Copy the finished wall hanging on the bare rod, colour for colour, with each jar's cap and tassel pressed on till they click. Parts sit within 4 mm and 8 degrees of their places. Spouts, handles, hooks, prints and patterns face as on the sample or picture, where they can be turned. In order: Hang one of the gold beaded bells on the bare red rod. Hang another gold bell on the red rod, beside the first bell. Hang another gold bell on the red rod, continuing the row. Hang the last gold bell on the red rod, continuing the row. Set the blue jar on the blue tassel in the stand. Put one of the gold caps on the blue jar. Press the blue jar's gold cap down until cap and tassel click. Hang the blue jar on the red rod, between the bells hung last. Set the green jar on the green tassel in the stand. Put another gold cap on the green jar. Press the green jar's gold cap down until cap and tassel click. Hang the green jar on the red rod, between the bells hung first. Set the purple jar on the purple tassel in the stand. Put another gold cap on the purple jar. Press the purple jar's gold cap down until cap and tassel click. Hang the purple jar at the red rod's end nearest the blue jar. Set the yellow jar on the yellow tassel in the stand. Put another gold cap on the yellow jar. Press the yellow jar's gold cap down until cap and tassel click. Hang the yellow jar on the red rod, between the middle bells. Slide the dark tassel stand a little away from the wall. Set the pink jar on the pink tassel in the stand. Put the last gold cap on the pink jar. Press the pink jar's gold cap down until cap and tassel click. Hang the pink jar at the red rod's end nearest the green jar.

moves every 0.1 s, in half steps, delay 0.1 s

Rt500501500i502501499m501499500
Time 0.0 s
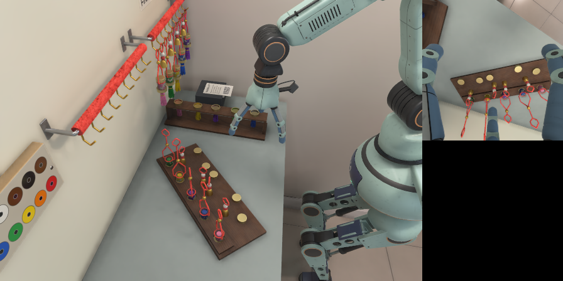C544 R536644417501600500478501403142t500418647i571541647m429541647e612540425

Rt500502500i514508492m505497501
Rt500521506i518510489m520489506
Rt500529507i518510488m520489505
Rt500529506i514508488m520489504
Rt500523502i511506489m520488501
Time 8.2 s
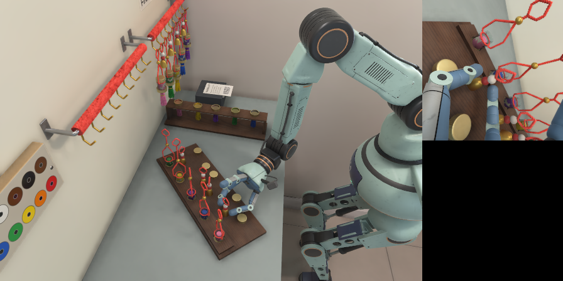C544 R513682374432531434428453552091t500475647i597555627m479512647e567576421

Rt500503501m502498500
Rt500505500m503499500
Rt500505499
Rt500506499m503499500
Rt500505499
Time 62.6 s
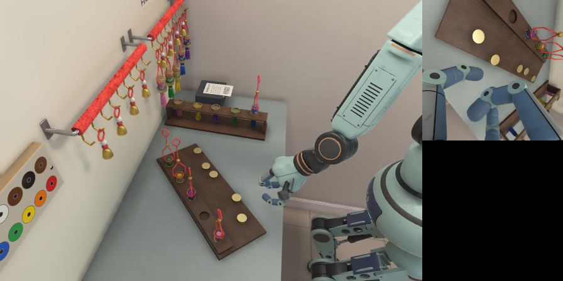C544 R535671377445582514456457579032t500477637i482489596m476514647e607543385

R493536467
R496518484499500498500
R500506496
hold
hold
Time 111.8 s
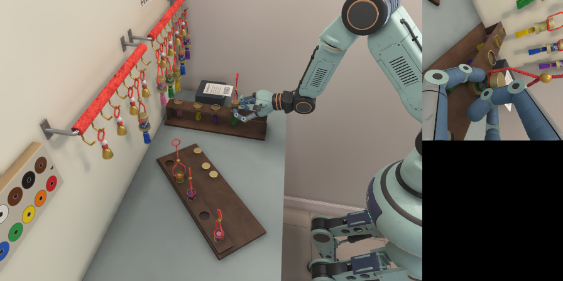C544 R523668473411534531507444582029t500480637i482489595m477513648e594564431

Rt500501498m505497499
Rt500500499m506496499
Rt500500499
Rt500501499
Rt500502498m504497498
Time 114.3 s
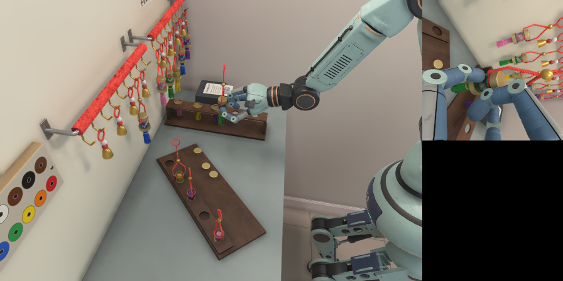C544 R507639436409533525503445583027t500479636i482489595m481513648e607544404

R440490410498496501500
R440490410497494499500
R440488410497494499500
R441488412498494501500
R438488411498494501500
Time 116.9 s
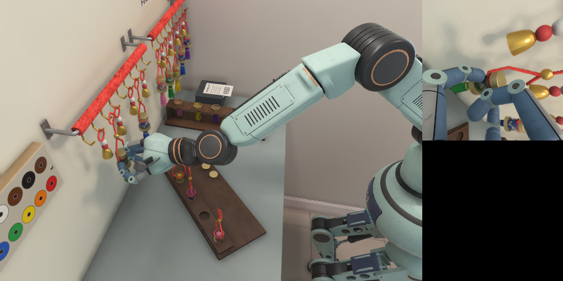C544 R446634376408534521501448585027t500479636i482489595m481513648e577568380

R496520502
hold
R500504500
hold
R500500500
Rt500495502m495502500
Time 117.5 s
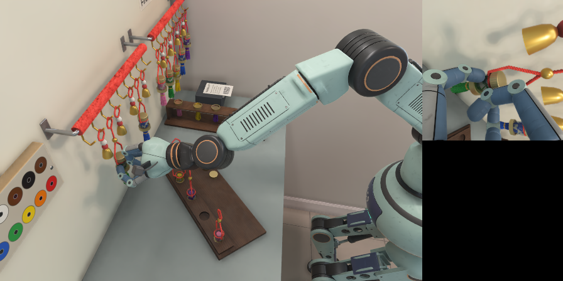C544 R445637376408534521501448585027t500479635i482489595m481513648e575571380

Rt500492502m496500499
Rt500494501m495499499
Rm496501499
Rt500501500m498501500
Rt500502500
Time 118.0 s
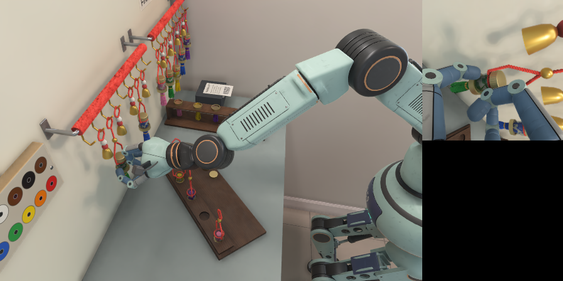C544 R445637376408534521501448585034t500473637i482489595m476513647e575571380

hold
hold
Rt500501500
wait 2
R513500500
R531498499
R557494501
R580496504502498499500
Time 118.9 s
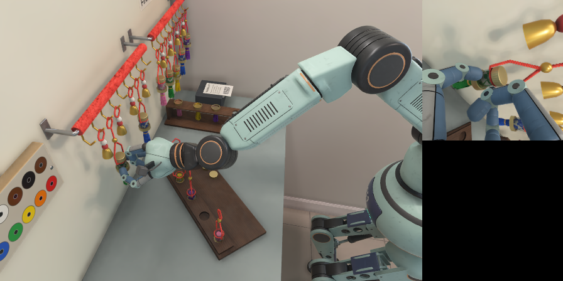C544 R448637376408534521501448585033t500475637i482489595m475514647e576569380

R592502514503496496500
R595510524503496494500
R595520528503496494500
R593530529503496494500
R585546527503496494500
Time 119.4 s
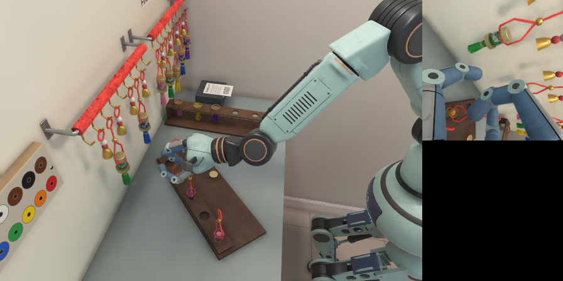C544 R472639380409536519496446584033t500475637i482489595m475514647e589555384

R578560526504496495500
R566572521503496496500
R555580518503496496500
R544590515503498496500
R533596510
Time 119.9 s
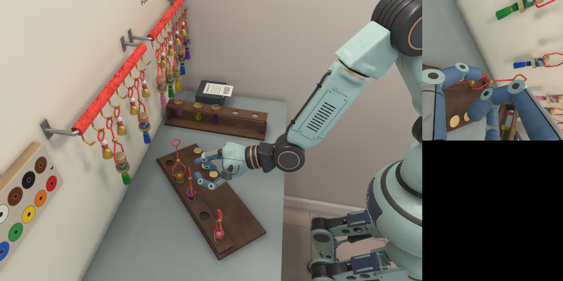C544 R492656386409539516490444582033t500475637i482489595m475514647e590555386

R523596508
R516586505501498497500
R511564503
R507540501
R503518501
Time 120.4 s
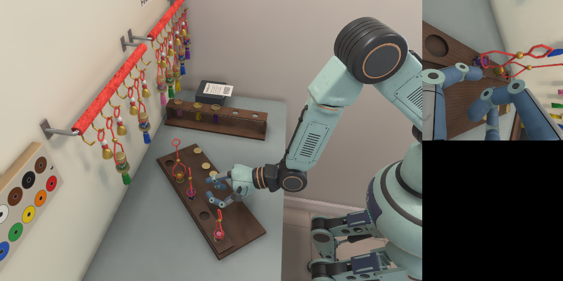C544 R499679388410541515488444582033t500475637i482489595m475514647e576569386

hold
hold
hold
R483504498
R465510499
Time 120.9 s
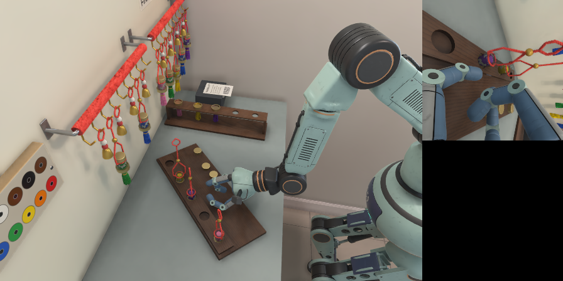C544 R499681388410541515488444582033t500475637i482489595m475514647e574571386

R453514498
R451514497
R460510497
R470506498499500503500
R484502500
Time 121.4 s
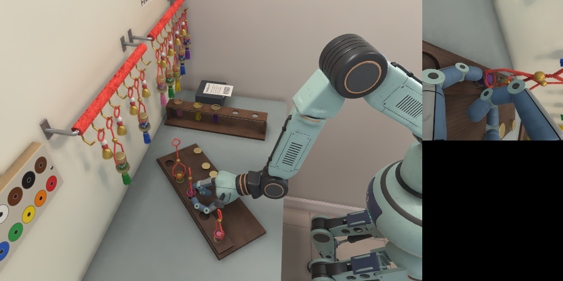C544 R487684387410540515488444582033t500475637i482489595m475514647e571576385

R496502500500500500500t500500499
Rt500498499
Rt500497499
hold
Rt500497499
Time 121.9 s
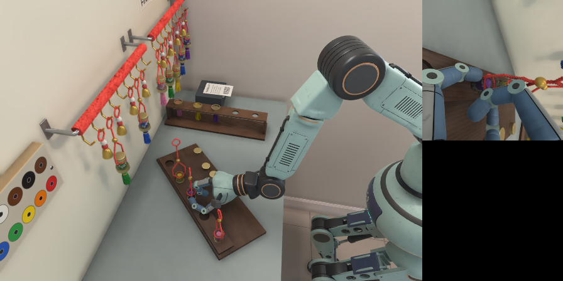C544 R485684387410540515489444582033t500476635i482489595m475514647e570577385

Rt500497501m504498501
Rt500507500
Rm505497500
Rm506497499
Rt500504500m507496498
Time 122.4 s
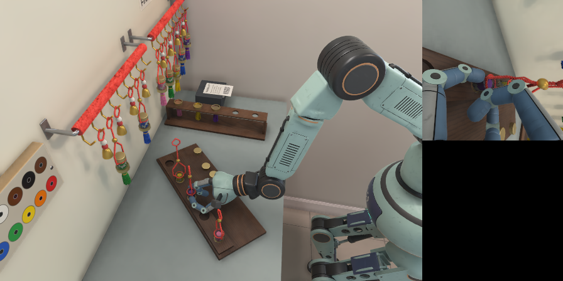C544 R485685387410540515489444582028t500480635i482489595m478513648e570577385

Rt500504500m506495498
hold
hold
Rt500504498m505494498
hold
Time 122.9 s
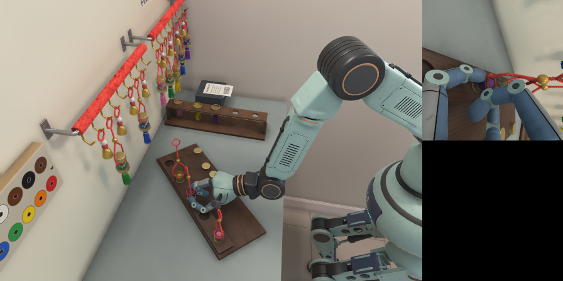C544 R485685387410540515489444582027t500481637i482489595m479514648e570577385

hold
R500488500
R499474503
R503460510500502500500
R510452522
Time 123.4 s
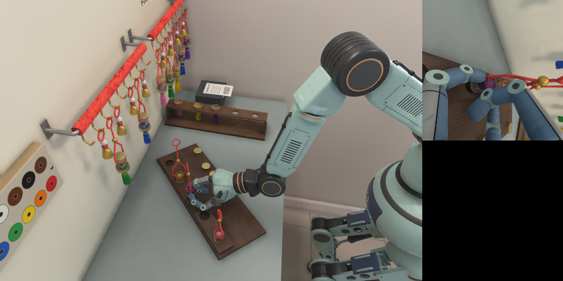C544 R485681388410540515489444582027t500481636i482489595m479514649e571575385

R518458542500504500500
R525470564500508500500
R531480581500510500500
R535484590500512500500
R536484592500512500500
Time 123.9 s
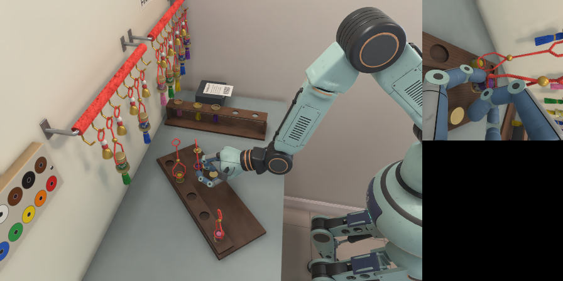C544 R492672404411540521494444583027t500481636i482489595m479514649e578566392

R535484595500512500500
R535482593501512502500
R536484592500512500500
R536484592500512500500
R537484594500512500500
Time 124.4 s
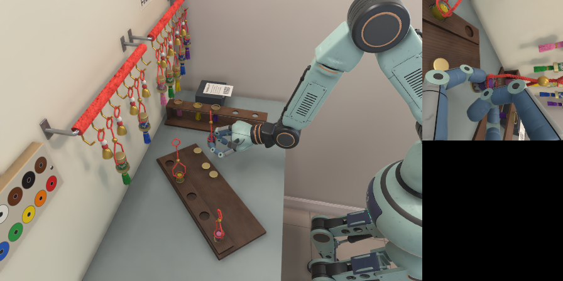C544 R502667430414540531503444583027t500481636i482489595m479514649e585561403

R535482593501510502500
R535484595500512500500
R536484592498512501500
R535482590500512500500
R534484588500512500500
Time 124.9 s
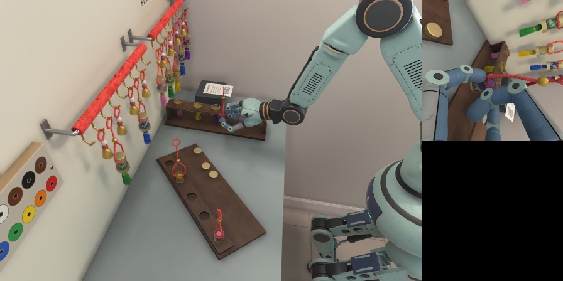C544 R512663456417539539512445582027t500481636i482489595m479514649e591557414

R532486583500510500500
R523490563500508500500
R514492538
R507496517
R503500505500502500500
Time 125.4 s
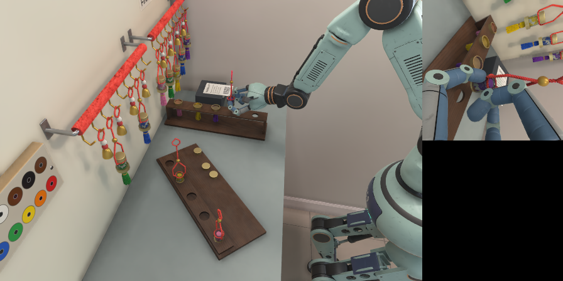C544 R519660473420540544518445582027t500481636i482489595m479514649e596556420

hold
hold
R486502503503500501500
R473506508
R458510511504500500500
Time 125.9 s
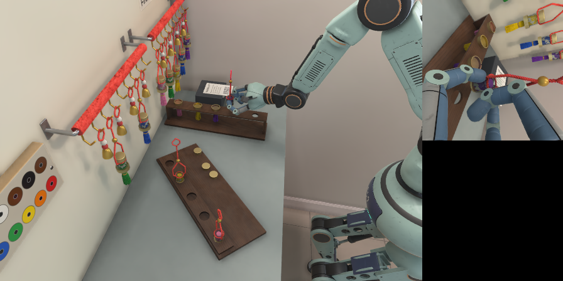C544 R517660474420539545519444581027t500481636i482489595m479514649e596556420

R452512512505500502500
R454514511505500502500
R465514510
R481516506503500501500
R490520503
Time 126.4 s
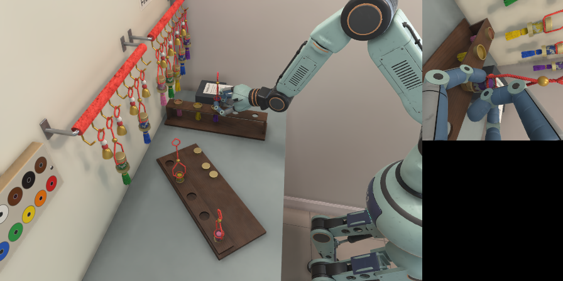C544 R506664477419537547519441579027t500481636i482489595m479514649e589563423

R496516500
R499514498
R502508499
hold
hold
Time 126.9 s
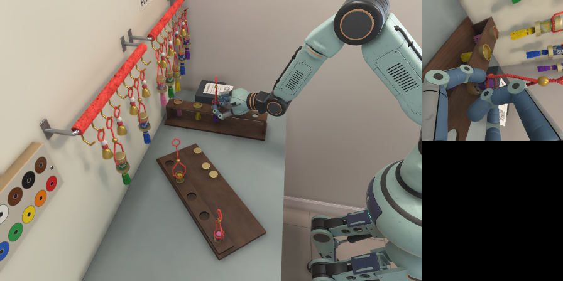C544 R505667477419536547519441578027t500481636i482489595m479514649e586566424

R500500500
Rt500493502m496500499
Rt500494501m495499499
Rt500495500m495499499
Rt500498500m496501499
Rt500501500m500501499
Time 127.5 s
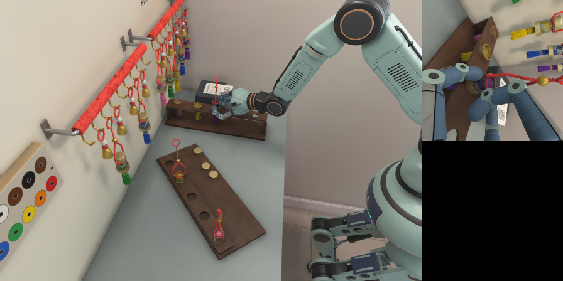C544 R505667477419536547519441578034t500475637i482489595m474513647e586566424

hold
Rm502501500
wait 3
R513500495
R528498489
R542496482499500498500
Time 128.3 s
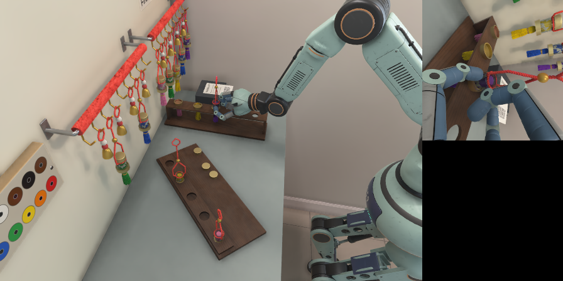C544 R507667476419536547519441578032t500476637i482489595m476514647e587566424

R550498471498500496500
R537504455497498490500
R517510436496496484500
R503514418493496479500
R497516406491496475500
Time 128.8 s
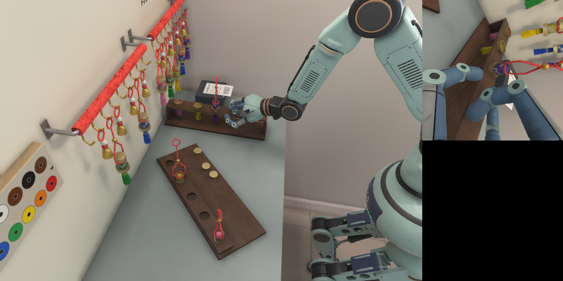C544 R516668463422545544512442580032t500476637i482489595m476514647e591560419

R494518401492496473500
R493520399491496471500
R493520399491496471500
R494518401490494473500
R493518404490494473500
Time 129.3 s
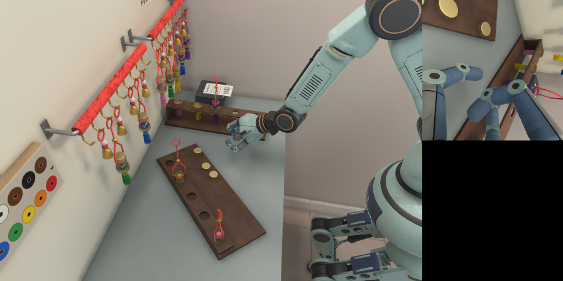C544 R515674436435566537494447585032t500476637i482489595m476514647e592554405

R491518405492496473500
R493520404492496473500
R495518412491496475500
R496514434492496481500
R498508458493498488500
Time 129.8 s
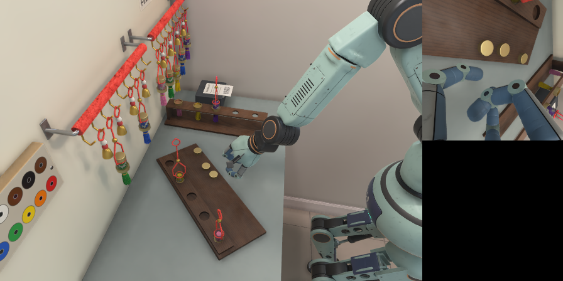C544 R514679411451582530480456588032t500476637i482489595m476514647e591554394

R499504482
hold
hold
hold
hold
hold
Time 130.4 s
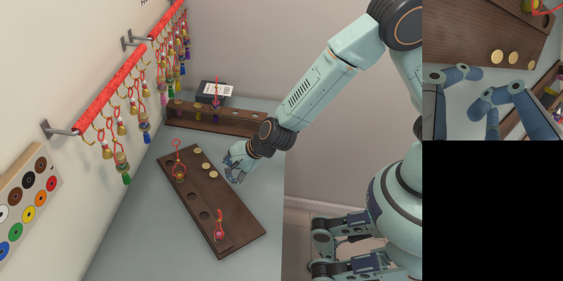C544 R514680407454585528478459588032t500476637i482489595m476514647e590554393

hold
R501500502
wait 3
R486510503502500499500
R472520506504502500500
R459530509506506499500
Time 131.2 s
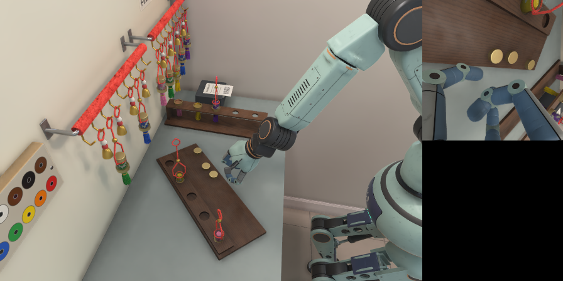C544 R513681408455584528477458588032t500476637i482489595m476514647e589555393

R455534509506506499500
R463530507
R475522504502500499500
R488510502502500499500
R496502500
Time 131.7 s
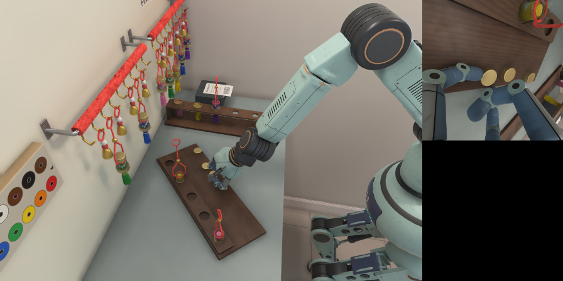C544 R503689410457584533480455587032t500476637i482489595m476514647e579564392

Rt500501499
hold
Rt500499499
Rt500500499
hold
Rt500506500m504497501
hold
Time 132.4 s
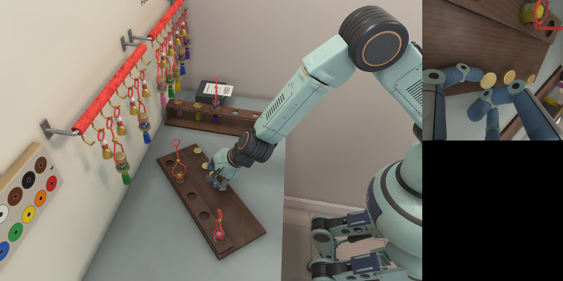C544 R503689410457584533480455587032t500477635i482489595m476514647e579565392

Rt500504501
Rt500500501m504496500
Rt500500499m504496500
hold
Rm503496499
